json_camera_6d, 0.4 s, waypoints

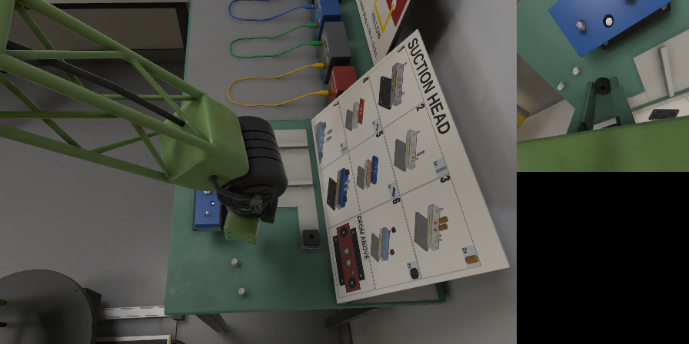R -18 105 637, -1 48 88, 22 -86 47, 24. Base. Camera 674, 2 -48 -88
{"arm": {"position": [-0.018, 0.105, 0.637], "rotation": [-0.976, -0.196, 0.092, 0.216, -0.856, 0.470], "gripper": 0.024}, "base": [0.000, 0.000, 0.000]}

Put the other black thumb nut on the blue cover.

{"arm": {"position": [-0.077, 0.070, 0.604], "rotation": [-0.921, 0.332, -0.204, -0.389, -0.812, 0.436], "gripper": 0.000}, "base": [0.001, 0.000, 0.000]}
